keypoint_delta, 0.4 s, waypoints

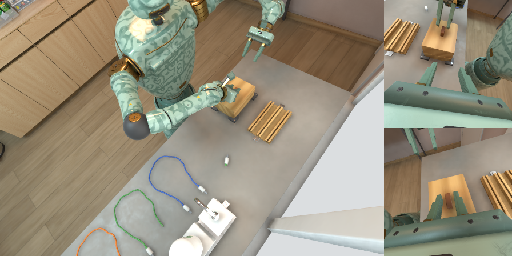R 69 754 557, 52 64 57, 74 -1 -67, 27. L 156 735 721, -50 64 -58, -76 0 65, 52. Base. Camera 870, -15 89 44, 99 17 0

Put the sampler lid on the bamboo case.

R470465463539500472521500456 L499499500 B500501500
